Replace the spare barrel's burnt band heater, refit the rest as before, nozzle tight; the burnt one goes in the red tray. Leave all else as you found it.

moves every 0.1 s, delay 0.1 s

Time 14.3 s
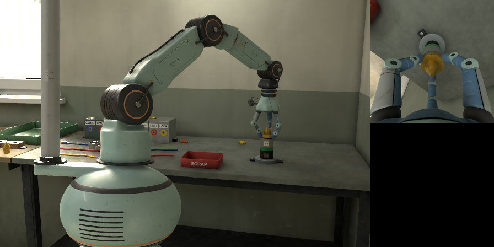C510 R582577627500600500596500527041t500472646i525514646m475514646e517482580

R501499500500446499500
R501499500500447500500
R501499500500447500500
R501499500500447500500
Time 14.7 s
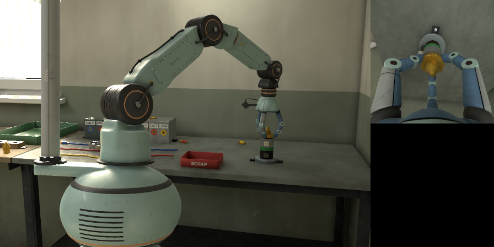C510 R582577627500600500546500589041t500472645i525514646m475514646e517482580

R501499501501447500500
R501499501501446500500
R501498501500446500500
R501498501500446499500
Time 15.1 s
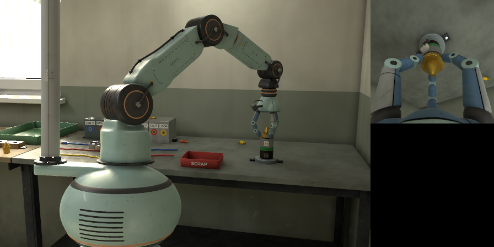C510 R582577627500600500467500595041t500472645i525514646m475515646e517482580

R500498501500447499500
R500497501500446500500
R500497501500446500500
R500497500501447500500
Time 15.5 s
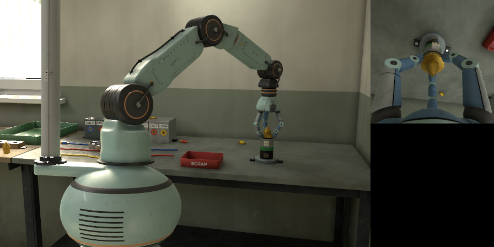C510 R582577627500600500409500541041t500472645i525514646m475515646e517482580

R500496500501446500500
R500496500500449500500
R500496500500469499500
R500496500500489499500
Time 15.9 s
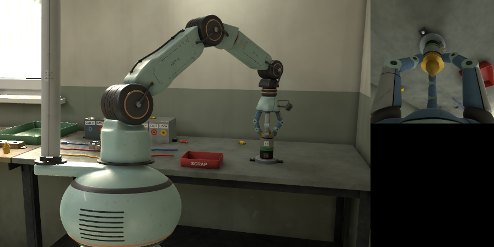C510 R582577627500600500405500468041t500472645i525514646m475515646e517482580

hold
R500496500500500500500
Rt500520492i474486487m525484486
R500497500500501500500t500507498i491495497m509494497
R500498500500502500500t500499500i501500500m499500500
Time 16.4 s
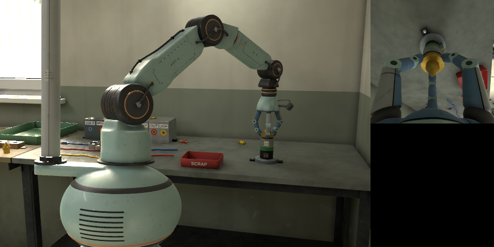C510 R582577628500600500406500465042t500472646i526515646m475515646e517482580

R500499500500504500500t500497500i502501500m497501500
R500500500500509500500t500495500i503502500m496502500
R499501500500525500500t500494500i504503500m495502500
R499501500500544500500
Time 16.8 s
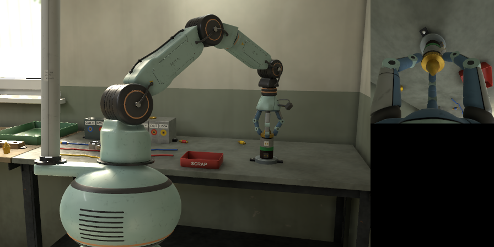C510 R582576628500600500403500477050t500468646i529516647m471517646e517482580

R500501499500552501500m498501500
R500500499500553501500
R500500500500553500500t500499501
R500500500500553500500
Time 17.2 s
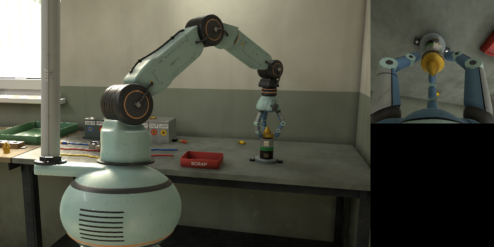C510 R582577627500600500414500551057t500464646i532518647m469518646e517482580

R500500500500554500500
R500500500500554501500
R500500500500553501500
R500500500500554500500
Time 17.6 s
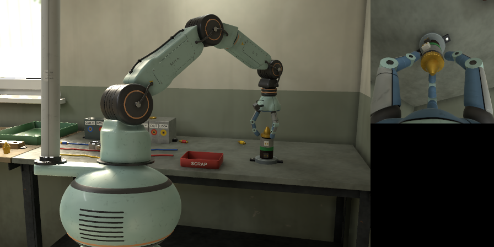C510 R582577627500600500488500599057t500463647i532518647m469518646e517482580

R500500500500554500500
R500500500500555501500
R500500500500553501500
R500500500500554500500
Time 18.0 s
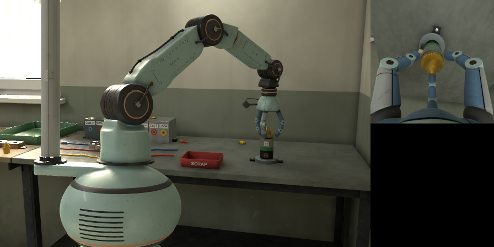C510 R582577627500600500556500583057t500463647i532518647m469518646e517482580

R500500500500554500500
R500500500500554500500
R500500500500553500500
R500500500500554500500
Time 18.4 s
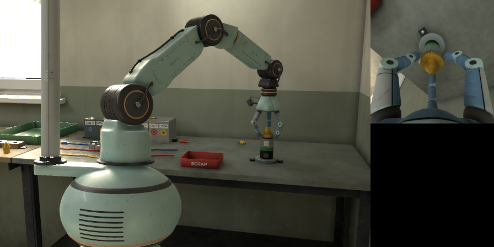C510 R582577627500600500599500515057t500463647i532518647m469518646e517482580

R500500500500553501500
R500500500500554501500
R500500500500554500500
R500500500500554500500
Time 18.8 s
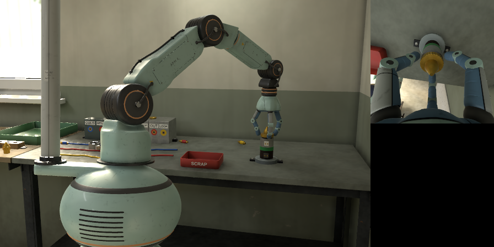C510 R582577627500600500573500432057t500463647i532518647m469518646e517482580

R500500500500554500500
R500500500500554500500
R500500500500554500500
R500500500500554500500
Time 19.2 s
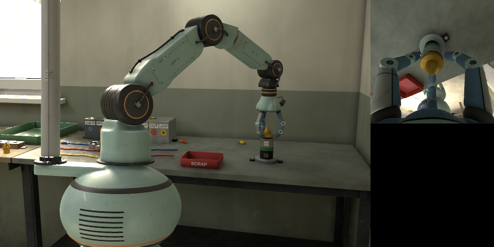C510 R582577627500600500510500401057t500463647i532518647m469518646e517482580

R500500500500554500500
R500500500500550500500
R500500500500531501500
hold
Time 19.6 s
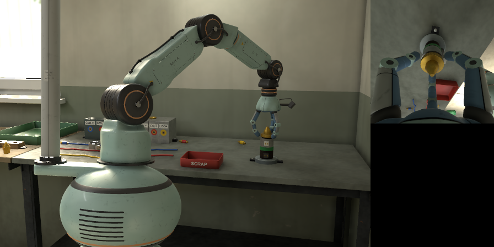C510 R582577627500600500439500420057t500463647i532518647m469518646e517481580

R500500500500501500500
hold
Rt500507500i495497500m505497500
R500500500500499500500t500513500i490494500m510494500
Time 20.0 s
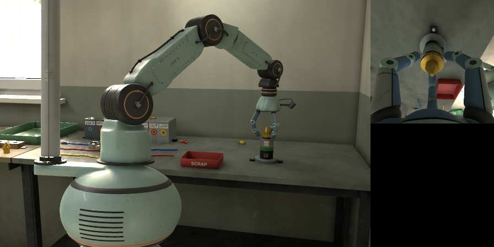C510 R582577627500600500437500423057t500464647i532518647m469518646e517482580

R500500500500498500500i490494500m510494500
R500500500500496500500t500506497i492495497m508495497
R500500500500492500500t500516492i480488489m521488489
R500500500500474500500t500523489i473484484m528484484
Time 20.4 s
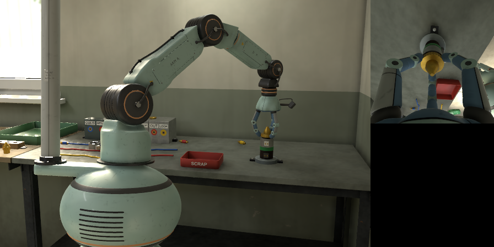C510 R582577627500600500442500418043t500471646i525514646m474515646e517482580

R500499500500456499500t500521491i476486487m526486486
R500499500500449499500t500523489i473484484m529484483
R500499500500446500500t500526487i470482481m532482480
R500499500500446500500t500527486i468482480m533481479
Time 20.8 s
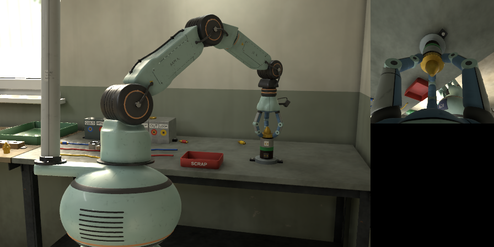C510 R582577627500600500501500400041t500472646i525514646m475514646e517482580

R500499500500446500500
R500499500500447500500t500527487
R500499499501447500500
R500499499501447500500
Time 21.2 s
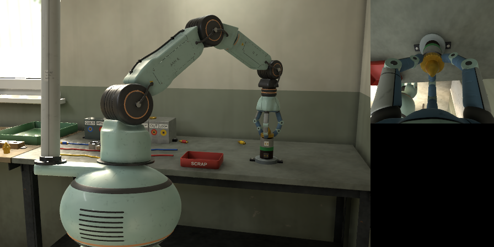C510 R582577628500600500574500432041t500472646i524514646m475515646e517482580

R501499499500447499500
R501499500500447499500
R501499500500447500500
R501499500500445500500
